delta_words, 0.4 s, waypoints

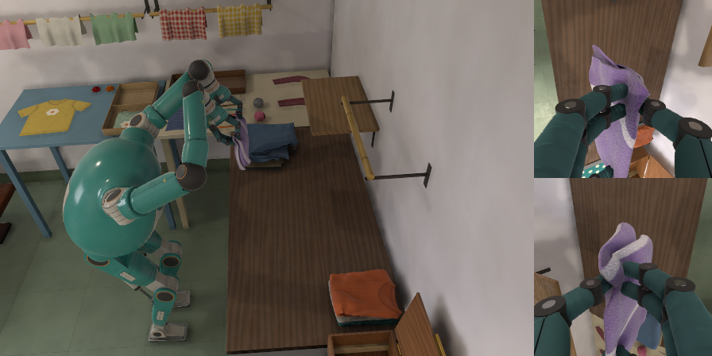R -167 961 1284, 49 87 1, -87 49 -8, 6, tips 0 -18 144, 12 6 147, -12 4 146. L -166 959 1416, 47 88 0, 88 -47 7, 3, tips 0 18 146, 12 -2 147, -12 -2 146. Base. Camera 2170, -3 67 74, 100 5 0

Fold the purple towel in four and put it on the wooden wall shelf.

R left 2 down 34 near 1 tipaway 0 close 6t500516494i500487493m500490495 L left 2 down 33 tipaway 0 close 3t500481492i500514493m500512494 B500500500
